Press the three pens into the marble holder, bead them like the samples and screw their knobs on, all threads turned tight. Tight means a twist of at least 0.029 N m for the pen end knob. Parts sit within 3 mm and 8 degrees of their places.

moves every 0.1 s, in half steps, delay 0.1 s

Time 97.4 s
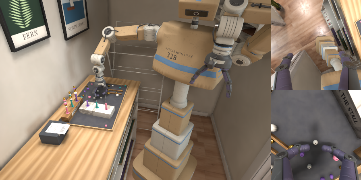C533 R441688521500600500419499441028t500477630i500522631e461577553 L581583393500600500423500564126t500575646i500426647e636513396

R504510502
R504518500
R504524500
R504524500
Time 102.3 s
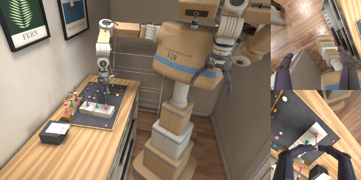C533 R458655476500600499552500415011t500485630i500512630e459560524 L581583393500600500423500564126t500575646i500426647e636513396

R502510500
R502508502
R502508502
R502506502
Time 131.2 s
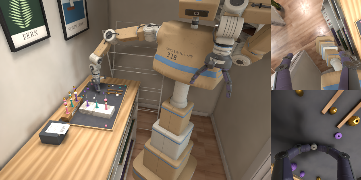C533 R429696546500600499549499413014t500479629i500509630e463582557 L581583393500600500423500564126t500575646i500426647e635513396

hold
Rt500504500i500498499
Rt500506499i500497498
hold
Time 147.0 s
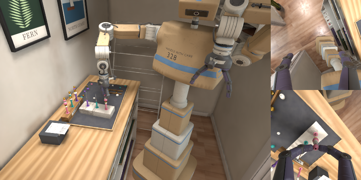C533 R458658475500600499553500415011t500486630i500513630e459564524 L581583393500600500423500564126t500575646i500426647e636513395

Rt500501500i500499500
R504496502t500499500i500501500
Rt500496500i500503500
Rt500494500i500505500
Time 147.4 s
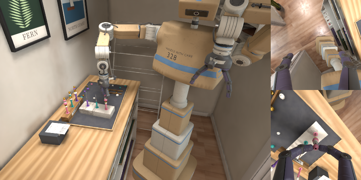C533 R458658475500600499553500415013t500485630i500514631e459564524 L581583393500600500423500564126t500575646i500426647e636513395

Ri500506500
Ri500504500
hold
hold
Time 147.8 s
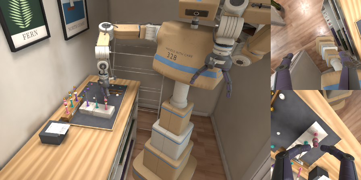C533 R458658475500600499553500415024t500479630i500520630e459564524 L581583393500600500423500564126t500575646i500426647e636513395

hold
R502494502
R502484502
R506470498
R517458485e505474484
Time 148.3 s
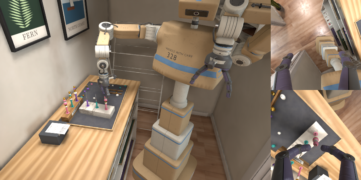C533 R458655475500600499552500415024t500479630i500520630e459562524 L581583393500600500423500564126t500575646i500426647e636513395

R532450469e511462463
R550450452e518458444
R560454443e523458436
R550460452e524464444
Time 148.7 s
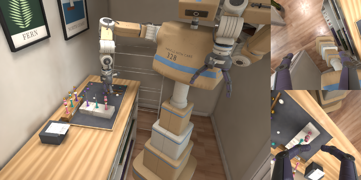C533 R468645465499600499553500415024t500479630i500520630e463553515 L581583393500600500423500564126t500575646i500426647e636513396

R532468471
R517480489
R506492500
hold
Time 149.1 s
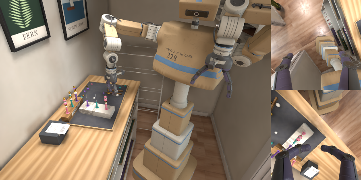C533 R472641461499600500552500415024t500479630i500520630e464550511 L581583393500600500423500564126t500575646i500426647e636513396

hold
hold
hold
B502502497
B507507490
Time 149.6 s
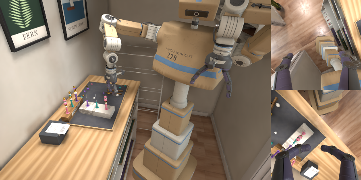C533 R472641461500600499552500415024t500479630i500520630e465550511 L581583393500600500423500564126t500575646i500426647e635513395

B515515479
B523522468
B529528459
B534533454
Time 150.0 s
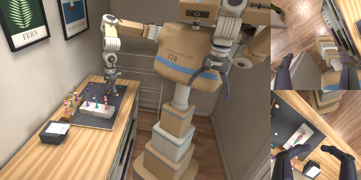C533 R470641460500600499546500411024t500479630i500520630e468550508 L574583383500600500428500569126t500575646i500426647e627514378

B538536449
B539536447
B539536447
B537534450
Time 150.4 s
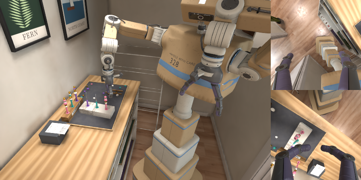C533 R467641455500600500532500405024t500479630i500520630e472550505 L558584364500600500440500580126t500575646i500426647e609513351

B532530456
B526525464
B518518475
B511511485
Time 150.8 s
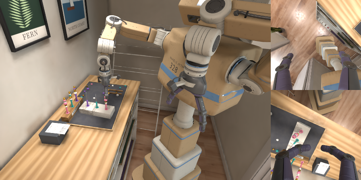C533 R464641453500600500521500402024t500479630i500520630e474550503 L544584351500600500449500586126t500575646i500426647e596513336

hold
hold
hold
hold
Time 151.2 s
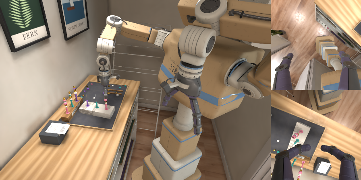C533 R464641453499600499518500402024t500479630i500520630e475550502 L541583350500600500452500587126t500575646i500426647e593513332

hold
hold
hold
hold
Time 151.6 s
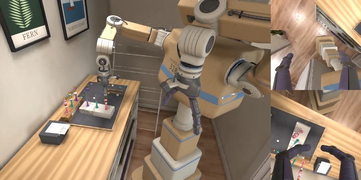C533 R463641453500600500518500402024t500479630i500520630e475550502 L540583349500600500451500587126t500575646i500426647e592513332

hold
R502504500e494538500 L502504502e494506502
R502514500e488580505 L502516500e494516502
R502520502e492576505 L502520500e496524502
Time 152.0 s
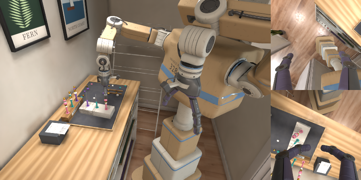C533 R463642453499600500518500402024t500479630i500520630e473559503 L540584349500600500451500587126t500575646i500426647e592515332

R502514502e498536498 L502512502e496518502
hold
hold
hold
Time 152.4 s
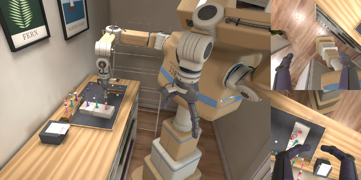C533 R463645453500600500518500402024t500479630i500520630e473563503 L540587349500600500451500587126t500575646i500426647e592517333

hold
R502498502
R503502512t500498500i500502500
R506506528500496500500e502492522
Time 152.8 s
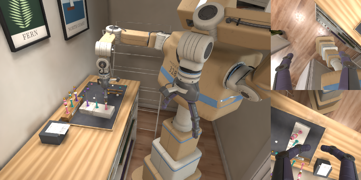C533 R463645454500600500518500402025t500479630i500520631e473563504 L540587349500600500451500587126t500575646i500426647e592517333

R508516556500492500500e505484544
R513528587500490500500e511480569
R517538609500488500500e519490587
R517540619500486500500e526512598
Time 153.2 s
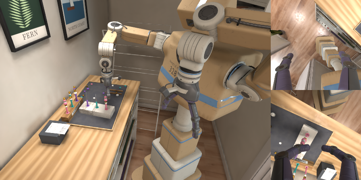C533 R465651471499600500525500403028t500477630i500522631e476560519 L540587349500600500451500587126t500575646i500426647e592517332

R518542623500486500500e534524604
R516542623500486500500e544528599
R516544621500486500500e554532596
R518544623502486500500e562532593
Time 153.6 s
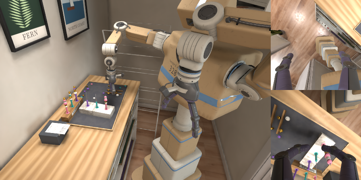C533 R468661498500600499536499407028t500477630i500522631e486566542 L540587350500600500451500587126t500575646i500426647e592517332

R518542621502486500500e569536583 Le494502504
R518540623502484500500
R518542621502484500500
R518542621502486502500
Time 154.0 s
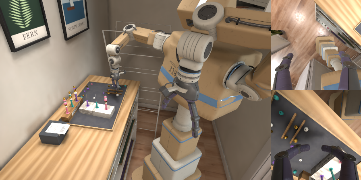C533 R472672525501600499546499411028t500477630i500522631e502573559 L540587350500600500451500587126t500575646i500426647e592517332

R516542623502486502500
R516542623500484502500
R517542615500486502500
R513540595502488502500
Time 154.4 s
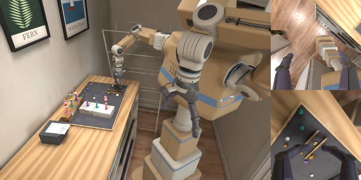C533 R475682552500600499555499416028t500477630i500522631e513574566 L540587350500600500451500587126t500575646i500426647e592517332

R509534569502490502500e488498497
R507524540e483500493
R505512514500498500500e488500495
hold
